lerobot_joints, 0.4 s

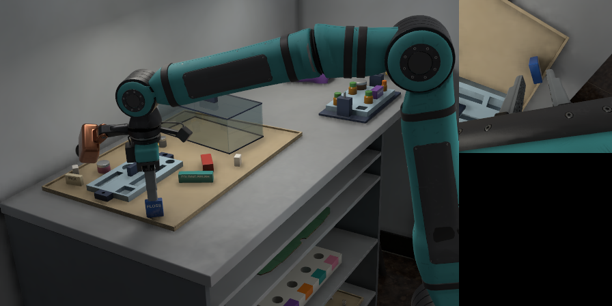R joints -18 4 99 0 76 -19, 665 193 69, 0 0 -100, -59 81 0, 35. Base. Camera -153 1224 735, 47 -78 -41, -87 -49 -6
{"j1.pos": -17.7, "j2.pos": 4.1, "j3.pos": 99.4, "j4.pos": 0.0, "j5.pos": 76.5, "j6.pos": -18.6, "grip.pos": 32, "forward.pos": 0.0, "left.pos": 0.0, "turn_left.pos": 0.0}

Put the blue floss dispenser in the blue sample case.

{"j1.pos": -17.7, "j2.pos": 4.6, "j3.pos": 102.0, "j4.pos": 0.0, "j5.pos": 73.4, "j6.pos": -18.6, "grip.pos": 32, "forward.pos": 0.0, "left.pos": 0.0, "turn_left.pos": 0.0}
